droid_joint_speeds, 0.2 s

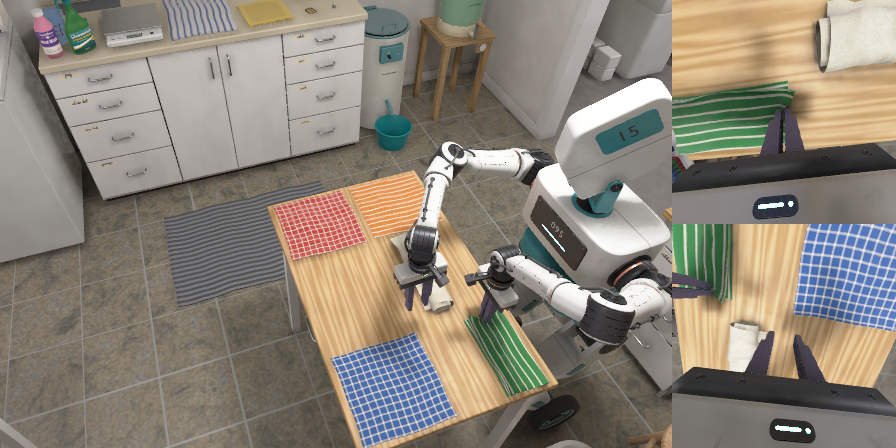R joints 108 7 -103 64 114 -88 -36, 525 -16 890, -4 5 -100, 100 0 -4, 36. L joints 121 17 -116 119 111 -65 90, 331 52 814, 0 4 -100, -1 -100 -4, 5. Torso joints 228. Base. Camera 1000 630 2077, -23 -62 -75, -94 34 1

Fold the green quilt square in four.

[0.00, 0.00, 0.00, -0.01, 0.00, 0.00, 0.00, 0.72, 0.02, 0.01, -0.01, 0.02, -0.01, -0.02, 0.01, 1.00, 0.000, 0.000, 0.000, 0.00]
